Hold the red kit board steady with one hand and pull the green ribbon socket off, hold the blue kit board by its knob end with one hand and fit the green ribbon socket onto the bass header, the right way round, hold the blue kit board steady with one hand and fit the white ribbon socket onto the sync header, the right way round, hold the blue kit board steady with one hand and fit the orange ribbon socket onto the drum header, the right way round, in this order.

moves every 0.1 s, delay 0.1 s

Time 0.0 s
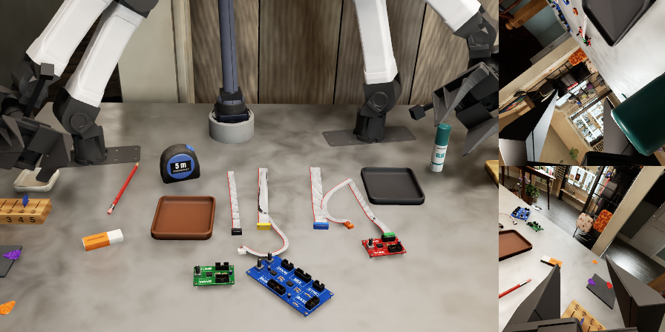C531 R418605426543521412433443453075 L588606452466524409576564488075

hold
R502500500499498504500 L496502497502501499500
R506499500498496509500 L490505493506503498496
R510499501496493514500 L484506486511505494500
R513499502495491518500 L482503478514507491494
R515500502494489520500 L481501473516507489500
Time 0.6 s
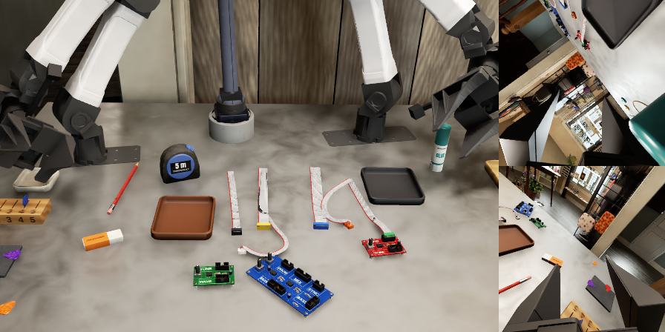C531 R421605427546523414441435451075 L584607449463531413577563489065

R517501502494488521500 L480501470517506488492
R517501502494488521500 L479502471518505487500
R517501503494488521497 L477505473519504488492
R516502503494488521500 L477508475521503489500
R516502502493488521500 L476509478521502489492
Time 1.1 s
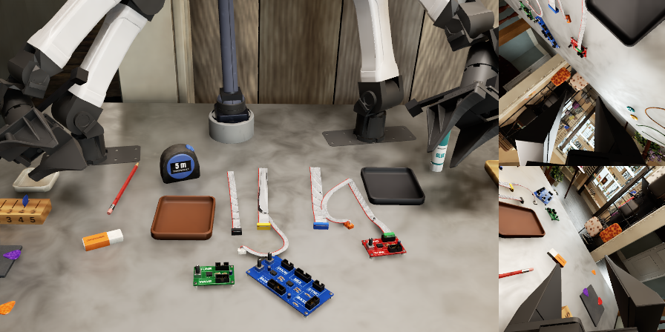C531 R428606428552530420472418450072 L575609437463559428586551498049

R517502502493488521500 L475509479522502489500
R517502503493487520495 L475509480521501488492
R517502503493487519500 L476507480521501487500
R516501503492487519497 L477506481520500486494
R517500503492487519500 L479507481519499487500
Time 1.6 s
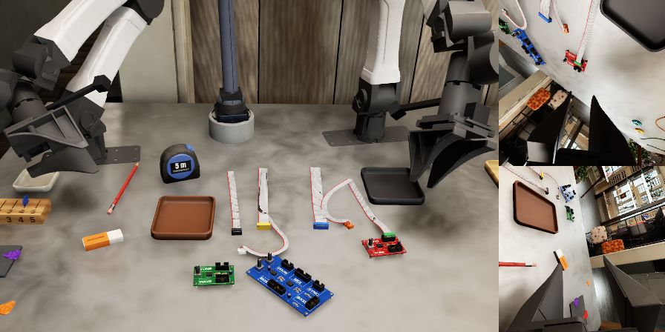C531 R435608430557538427505410456064 L565613427475583449593534511027

R517500503492487519497 L480510482520499487500
R517500502492487519500 L482512483520499487500
R517499502491486519496 L483514483521499487500
R517500500491486518500 L486516485521500488500
R518501499491485518497 L489518486521501490500
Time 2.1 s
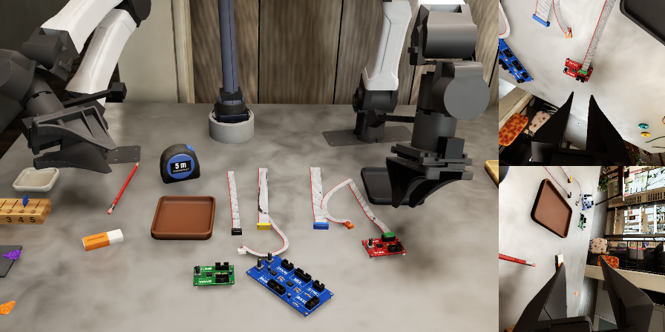C531 R443609431560546434537412471057 L557617418493596473597513521027

R518501498490485517500 L493520489519503492500
R519499498490485517496 L496520492515505494500
R519499499490485517500 L499517496511505496500
R518499499490485517497
R518499499489484516500
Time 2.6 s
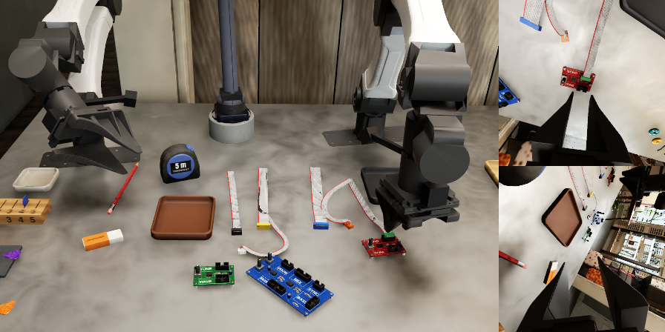C531 R451611432561554443561421492047 L555624413501600493598500520027

R518498498489484516496
R519499499489484515500 L500502503
R520499499489484515496
R520500499489483514500
R520500498489483514497
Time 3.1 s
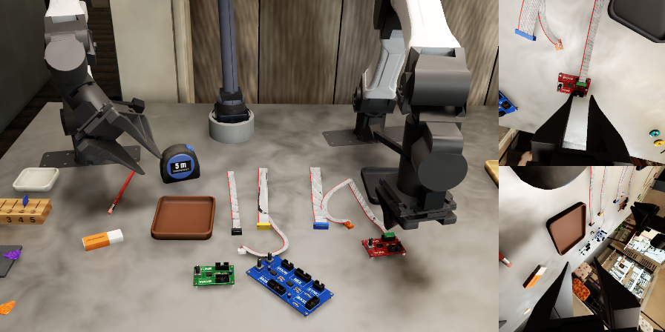C531 R459613434561561450576438518039 L554625412501600493598500520027

R521500498489483514500
R521500499489483513496
R522499499489482513500
R522500498489482512496
R523499497489482512500
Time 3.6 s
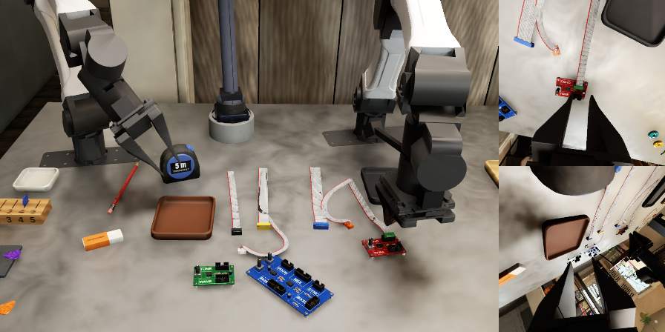C531 R467614435560567457579458545028 L555625413501600495598500519027

R523500497489482512500
R520499497491485509500
hold
hold
hold
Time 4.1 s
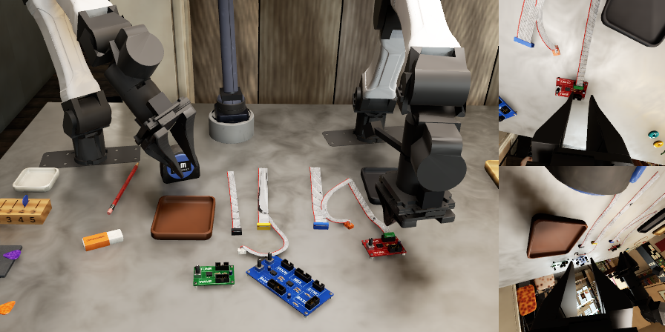C531 R474616435559572463572474564028 L555625413501600495598500519027

R505496496497498500496
R509498498496492504500
R514500499494487508494
R519501500492483511500
R520501500491481511495
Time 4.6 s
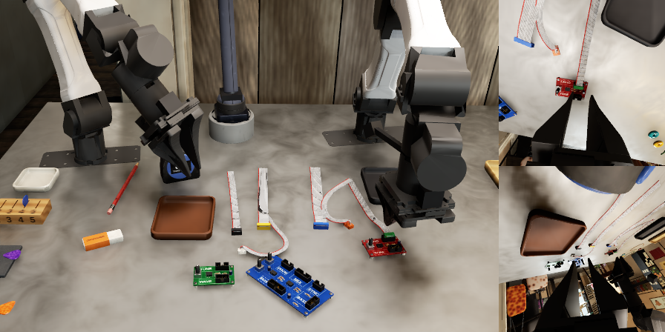C531 R476616435558573466567481572020 L555625413501600495598500519027

R521502499491480511500
R521502498491480510496
R522503498491480510500
R522502498490479510500
R523502498490479509500
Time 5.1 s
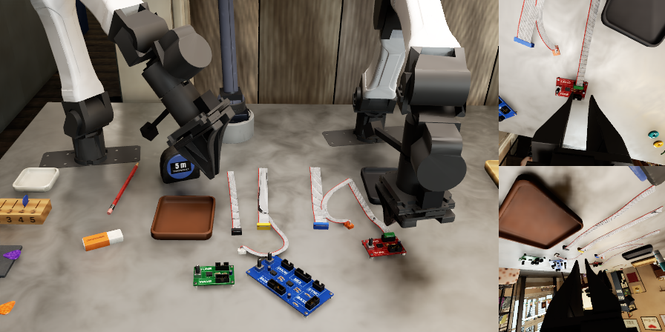C531 R485617435556578472545500589011 L555625413501600495598500519027

R523502498491479509496
R523503498491479508500
R524504498491479508500
R525504499491478507500
R527504500492477506495
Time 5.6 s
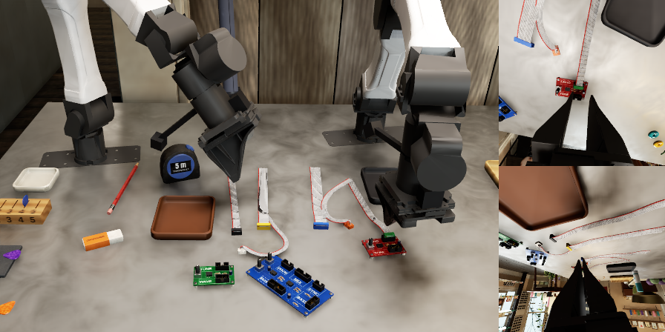C531 R495619434555581478515516598004 L555625413501600495598500519027

R528504499492477505500
R529504497491478504500
R530504495490478503500
R533503494489477502500
R534502492489477501500
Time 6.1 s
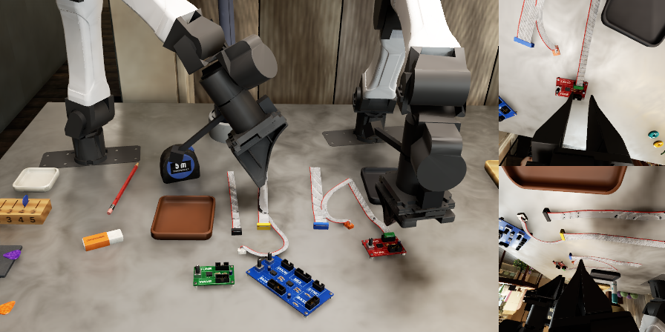C531 R506621433555582485482529594000 L555625413501600495598500519027

R535503492489477500500
R534503491489478500500
R534504490489478499500
R533504486489479498500
R532504483489480498500
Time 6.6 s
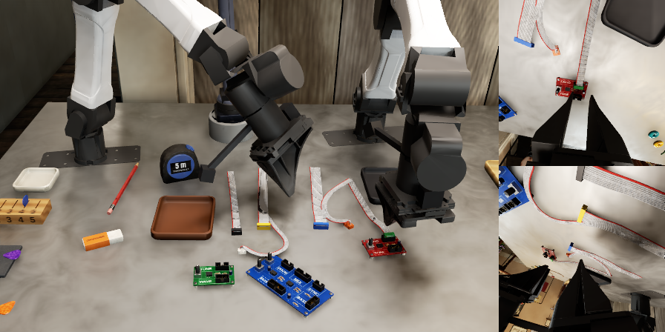C531 R518623429558581490453543578000 L555625413501600495598500519027

R533504482489480497500
R534504481488480496500
R535504479488480495500
R537505478487480494500
R538505478487480493500
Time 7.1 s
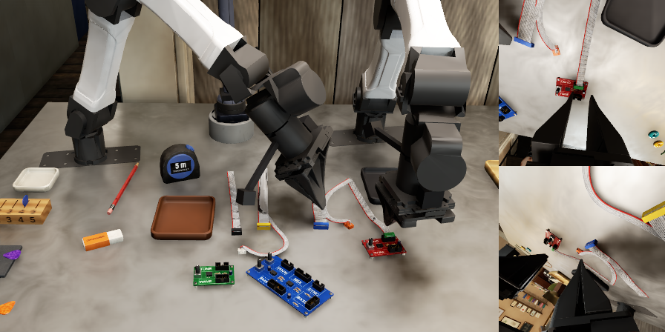C531 R531625422563577495436556553000 L555625413501600495598500519027

R538506478487481493500
R537506479487482492500
R535505479487483492500
R529505482489486493500
R521504485492490494500
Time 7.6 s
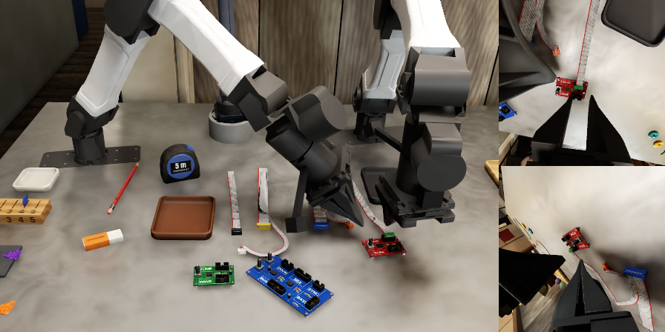C531 R546627414572570500432570523000 L555625413501600495598500519027

R513503490495494496500
R508501494
hold
hold
hold
R506507499499500501500 L498503501500500500500
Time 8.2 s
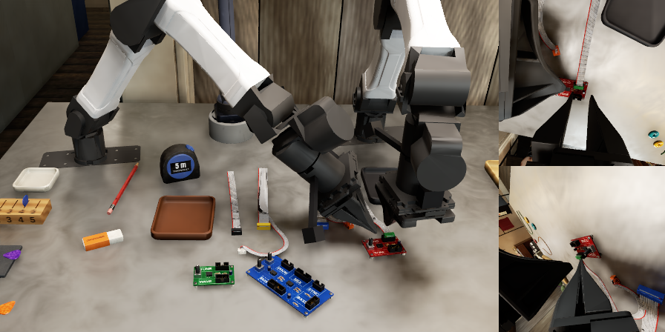C531 R550627412574567501433573515000 L555625413501600495598500519027

R508512500498500502500 L495504501498499500500
R509513497 L494506501
R509512498497500501500 L494505501498499500500
R505515501499499501500 L496501499
R498520504500499503500
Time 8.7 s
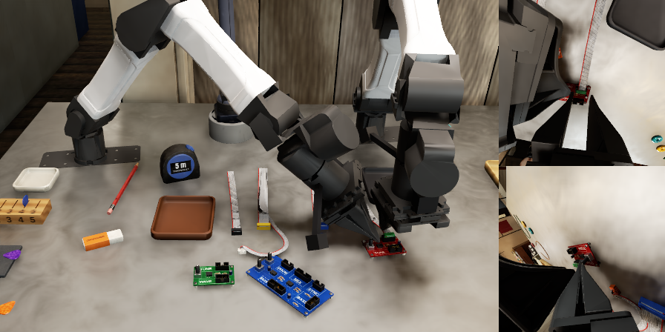C531 R552631411572569499432572514000 L553627413501600494598500520027

R492524506503500506500
R486530509506501508500
R480539512508501512500
R474549516510502515500
R468558519512502518500
R462565521513503521500
R462566523
R462565521
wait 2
R463565521 L501504499499498499500
L503511498500497499500
L503513498
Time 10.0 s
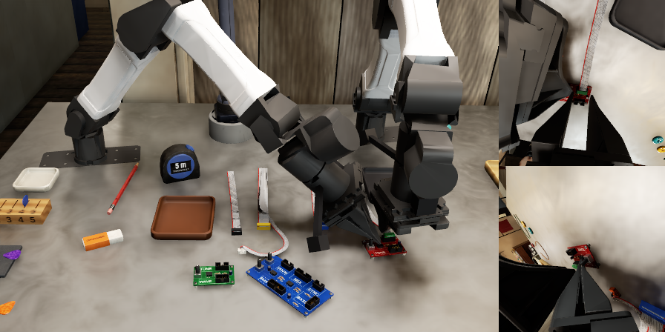C531 R552632412572569499432572514000 L553628413501600493598500521027

L502512499
L502511501
hold
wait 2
L502509502502500499500
L503511503502501499500
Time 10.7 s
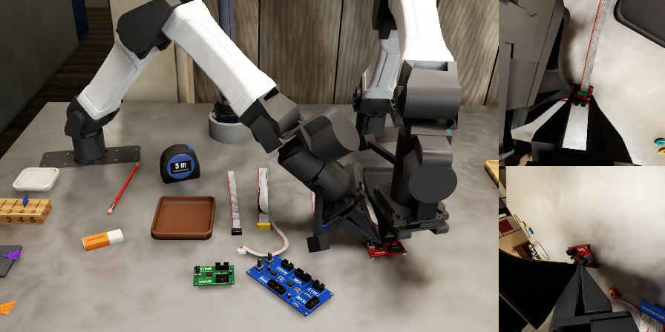C531 R552632412572569499432572514000 L553630412501600492598500522027

L503511503502502499500
hold
hold
hold
L503511504
L503512505
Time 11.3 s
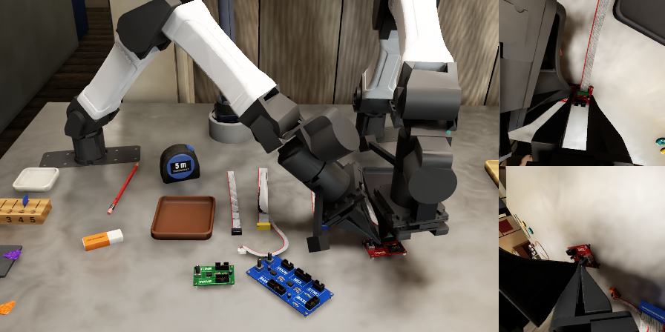C531 R552632412572569499432572514000 L554630412501600492598500520027

L502511505503500499500
L502510504
hold
hold
L502510504503500499473
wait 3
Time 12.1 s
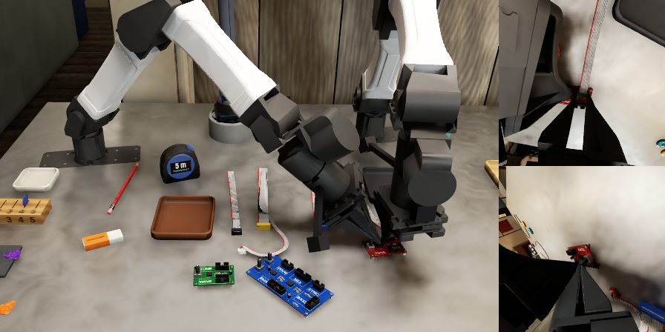C531 R552632412572569499432572514000 L554631412501600492598500520017

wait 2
R435596535521504534500 L500499501500500500500
R406625550528506547500 L498489498498500501500
R376647567535508560500 L499483497496500501500
R345666581542510572500 L499477496495500501500
R316678596548511584500 L498470493493500502500
R295684611552512592500 L498462492491500503500
R291682613553513594500 L496459491490500503500
R298673607551513590500 L496459491
R339654585542510574500 L497468492492500502500
R500500501500500500500 L499501500500500500500
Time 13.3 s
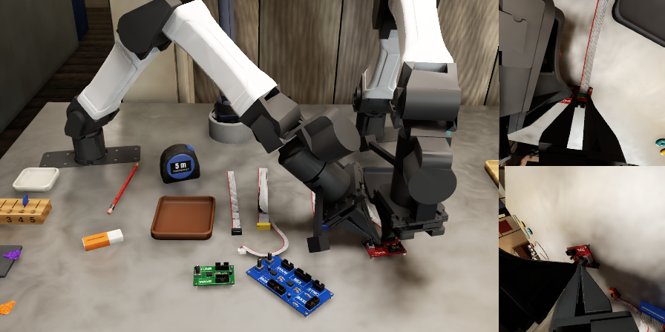C531 R550637412569572501428568516000 L553629412501600492598501520017

R499501500
hold
hold
hold
L498491501500501501500
R490517506 L497480500499502501500
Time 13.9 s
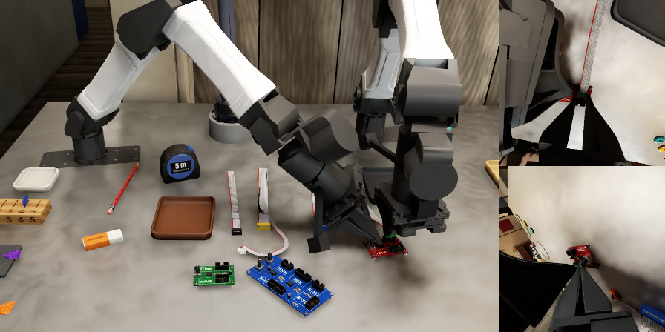C531 R552632411574568498433573513000 L553629412502600491598500520017

R491505503504500507500 L499472499499507502500
R492493502503501506500 L501469498497514503500
R488489506506506506500 L501470497496519503500
R481486508509512506500 L501473497495522503500
R477484511512518505500 L499478497496523502500
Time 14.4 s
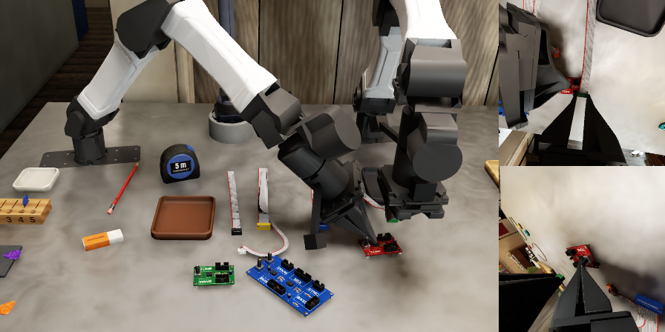C531 R549631412569572499429568519000 L554621412498600491600503504017

R476484513512520504500 L498482497497524501500
R476486514512520504500 L498489497498524501500
R476487513512520504500 L496495497499524500500
R475488511512521503500 L494499497500523500500
R475488510511522503500 L493500496500523500500
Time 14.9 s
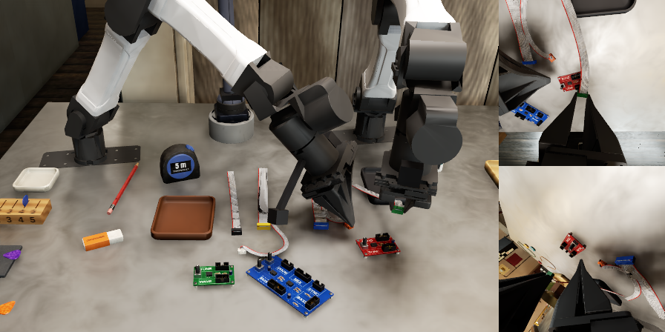C531 R540626416564577493435558549000 L554617412494599490595503470017

R476489509511522502500 L493502495500523500500
R478489508510521501500 L493503495500523500500
R478489507510521500500 L492505495500524499500
R478489505510522500500 L491505495500524499500
R478489503510523500500 L490505495501524499500
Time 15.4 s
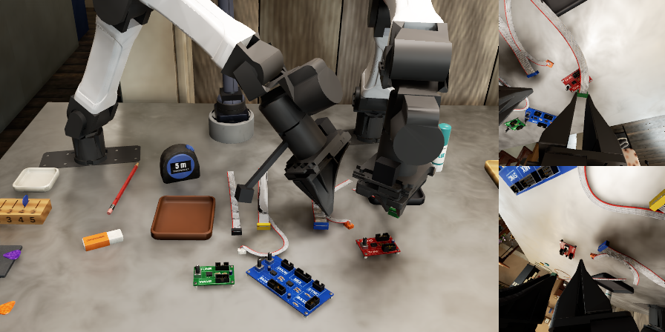C531 R531622418559579486455547576000 L551617410492599491580501440017

R479491502510523499500 L489506494500523499500
R480492502509522498500 L489507492499523499500
R480493501509522498500 L488507490498523499500
R481493499509523498500 L488508489498523499500
R482493498508523497500 L488510490499523499500
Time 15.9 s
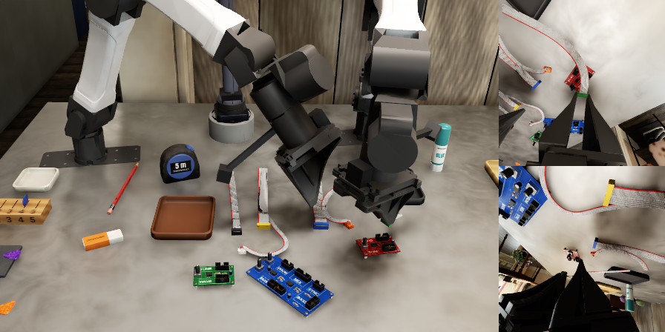C531 R524619418555581479483536592000 L548619407492599493556499417017

R484493497508523495500 L488510491500524499500
R485493497507523494500 L488510492500524499500
R486493495507523493500 L487510492500524499500
R487494495506522493500 L488510491500523499500
R487495494506522493500 L489511490500523499500
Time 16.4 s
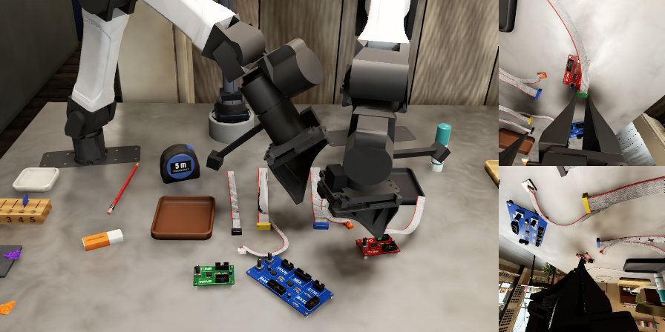C531 R518618417552580470517525596000 L544623404492600496525498403017

R488496494506522493500 L490511489500523498500
R488496494507523492500 L490512491500523498500
R490497494506521491500 L489511492500522498500
R493497495504515493500 L491508494500516498500
R496497496
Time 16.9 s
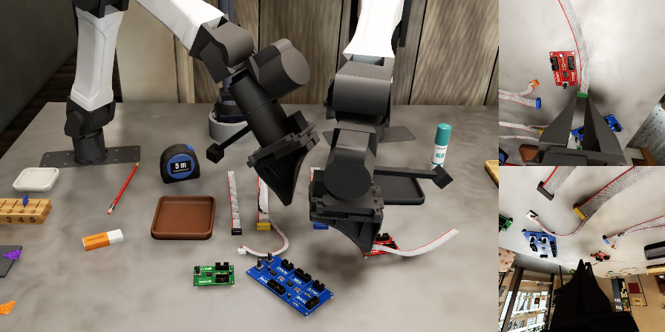C531 R514618415549579463547512588000 L540627401493600498494498400017

hold
hold
R495496496501509496500 L496505495500508499500
R492497494503516493500 L493508493500514499500
R490498492505521491500 L492509493500516499500
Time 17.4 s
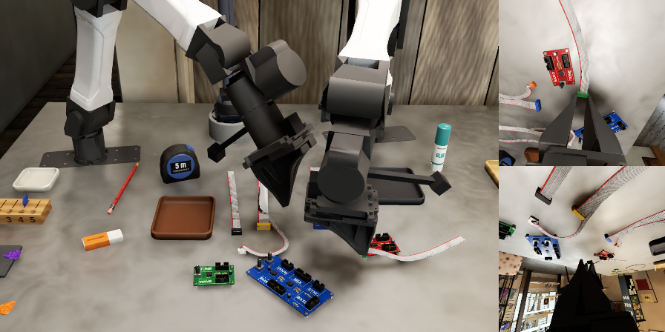C531 R513618415549578461554508584000 L539628400493600499485498401017

R491498492505522490500 L494507495500513499500
R491499492505521489500 L496505496
R491499492505521488500 L497503496
R491500491505521488500
R491500490505521488500 L498503497500502499500
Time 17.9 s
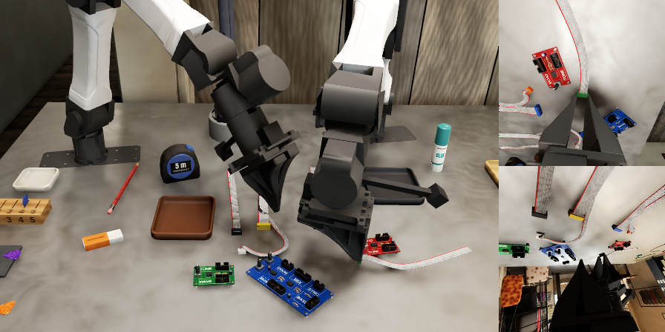C531 R509619412546576454577492564000 L537629399494600500473498404017

R491500490505521488500
R491500490505521488500
R491501490504521487500
R492501490504521487500
R492501490504520487500
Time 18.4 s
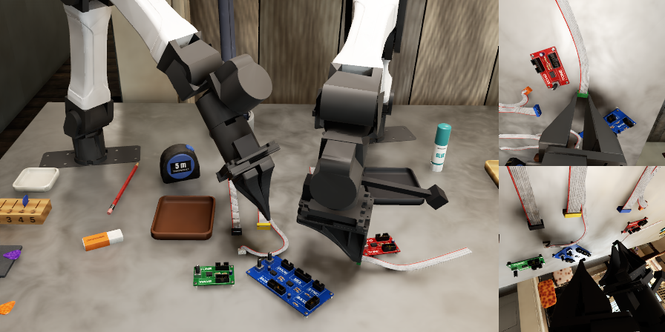C531 R506621408543572446589474537000 L537630399494600500473498404017

R493501489504520486500
R492502489504520486500
R492503489504520486500
R491508490504520487500
R491512491505520487500
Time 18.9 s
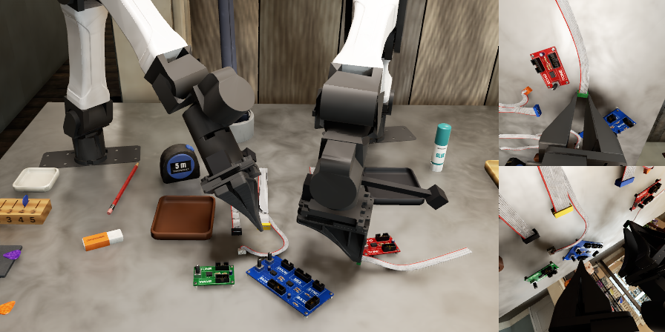C531 R503623404540569440589456509000 L537630399494600500473498404017

R491512491505520486500
R492510489504520486500
R492509489504519486500
R492510490504519486500
R491512491504519485500
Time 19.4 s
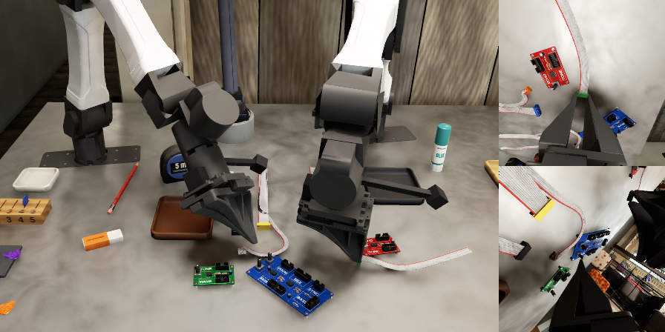C531 R501626401537565433577438482000 L537630399494600500473498404017

R490513491504519485500
R491512490504518486500
R492510490504517487500
R494509492503514489500
R494508494502511491500
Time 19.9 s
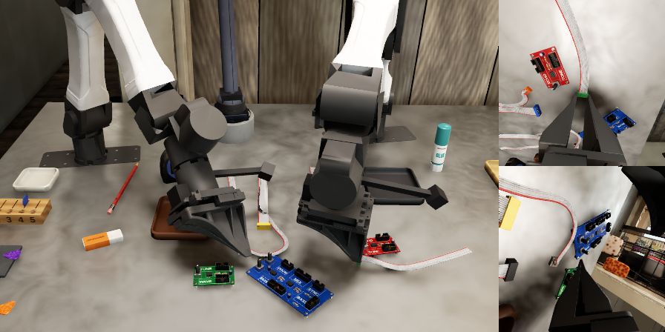C531 R498629397532562428555426461000 L537630399494600500473498404017

R495508496501508495500
hold
R496505499
R496505500501501500500
hold
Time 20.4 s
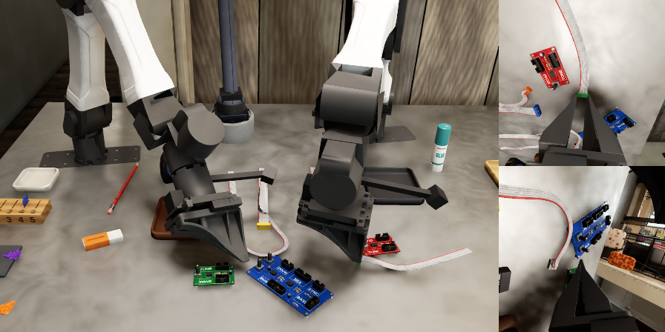C531 R497630396531560426547423457000 L537630399494600500473498404017

hold
hold
L499501499500501500500
L500500500500500500500
hold
hold
R498503500
R499501500500500500500
R500501500
hold
R499500499
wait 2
L498502500497500500508
L498505501494499500500
L499511503496499500500
L500513504499500500500
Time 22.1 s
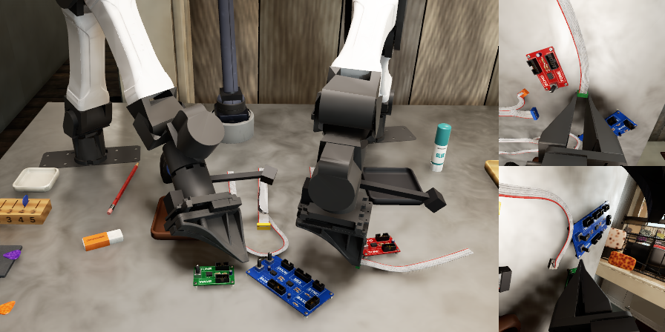C531 R497630396531560426547423457000 L537632399494600497473496404017

L499507503
L499507505501500501500
L503513508504500500500
L507518512506500498500
L507519512507500498500
L506519512506500497500
L505519512505500493500
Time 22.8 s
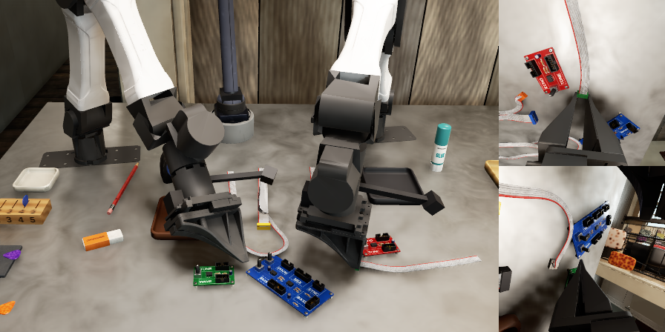C531 R497630396531560426547423457000 L537633400494600497473495404017

L505520512503499488500
L506521512502499484500
L505521511501499481500
L505522511501499481500
L505523510501498481500
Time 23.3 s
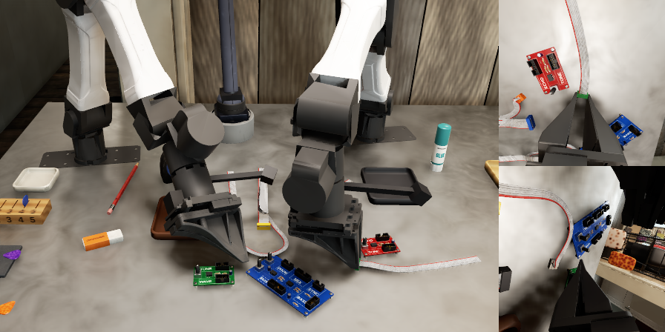C531 R497630396531560426547423457000 L537634400510599491473494404017

L503524510501499482500
L503524509501498483500
L503524508503499488500
hold
hold
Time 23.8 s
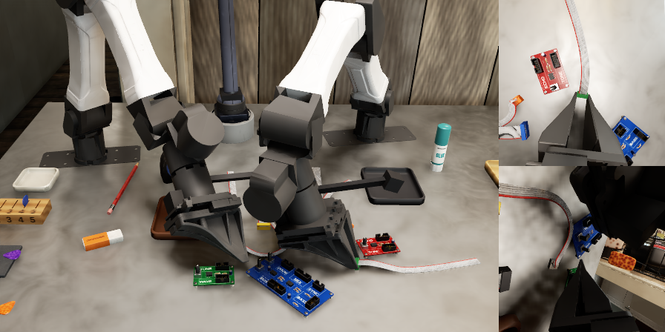C531 R497630396531560426547423457000 L537634401533593485472494404017

L505525512508498501500
L508527516510497502500
L509528516
L509529516
L507529517510497500508
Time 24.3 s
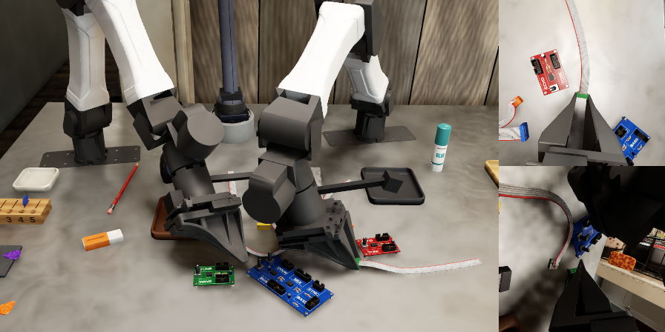C531 R497630396531560426547423457000 L537635401533593485472494404017

L505530517510497499500
L504530517
L502530517510498500500
L500527516509499501500
L498525515508499501500
L499525515
L500525515
hold
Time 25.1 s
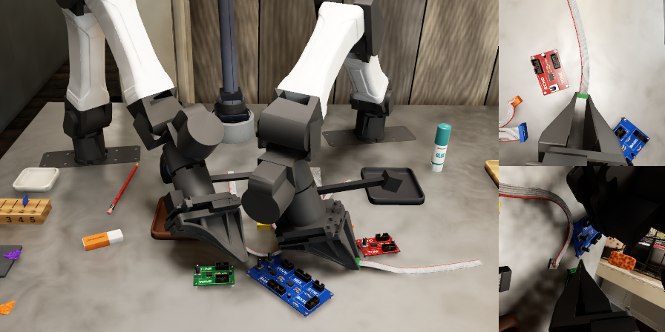C531 R497630396531560426547423457000 L537635401533593484473494404017

hold
L502508506503500498490
R500499500 L503492500499501496500
R501490498499500499500 L500482500498500498500
R502482496 L495474499498501501500
R505484496500500498500 L491461487497507504500
R507490493502499497500 L490450473494514506500
